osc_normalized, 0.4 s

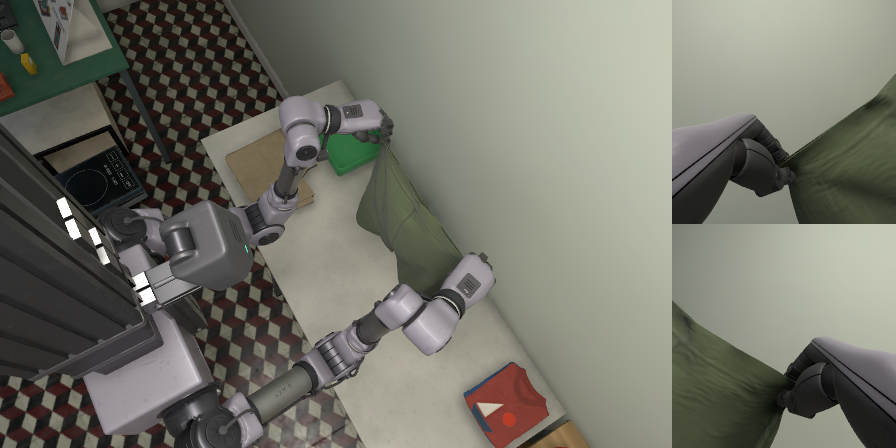R 648 -175 621, 52 23 -83, 80 22 56, 0, tips 10 43 124, 21 50 126, 5 54 127, -11 47 121, -28 48 109. L 649 168 620, 52 -23 -82, -80 22 -56, 0, tips 15 -38 125, 21 -51 126, 5 -51 127, -11 -47 122, -28 -48 109. Base. Camera 192 -295 1641, 23 30 -93, 87 -49 6

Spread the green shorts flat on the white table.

[-0.055, 0.000, -0.298, -0.044, 0.150, 0.013, 0.99, 0.000, 0.000, 0.000, 0.000, 0.000, 0.000, 0.000, 0.000, 0.000, 0.000, 0.000, 0.000, 0.000, 0.000, 0.000, -0.059, -0.002, -0.300, 0.049, 0.152, -0.015, 1.00, 0.000, 0.000, 0.000, 0.000, 0.000, 0.000, 0.000, 0.000, 0.000, 0.000, 0.000, 0.000, 0.000, 0.000, 0.000, 0.001, 0.000, 0.000]
